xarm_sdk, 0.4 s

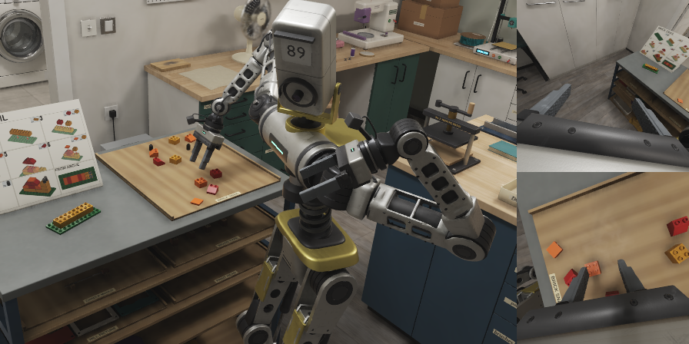R 188 -472 84, 40 10 -91, 25 -97 0, 53. L 202 343 453, 80 -30 -52, -42 -90 -13, 110. Base. Camera 663 1190 985, -34 -81 -47, -93 35 7
right.set_servo_cartesian([188.2, -472.2, 84.2, 179.9, -24.1, 14.6])
right.set_gripper_position(413)
left.set_servo_cartesian([201.7, 343.4, 453.5, -166.4, -57.7, -36.8])
left.set_gripper_position(850)
base.move(0.0, 0.0, 0.0)

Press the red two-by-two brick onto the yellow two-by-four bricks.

right.set_servo_cartesian([117.5, -494.2, 75.2, 180.2, -25.0, 11.1])
left.set_servo_cartesian([201.8, 343.6, 453.3, -166.4, -57.7, -36.8])
